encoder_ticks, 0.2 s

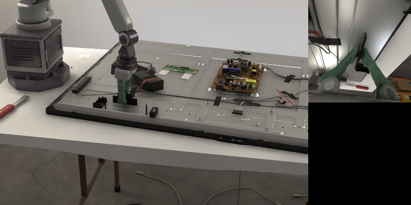R joints 29 62 86 -2 39 -20, 389 -224 61, -12 3 -99, -12 -99 -2, 3. Camera 772 -1706 809, -17 88 -45, 98 18 0
2380,2752,3031,2020,2486,1817,3

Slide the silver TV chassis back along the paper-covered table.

2397,2764,2982,2014,2506,1793,0
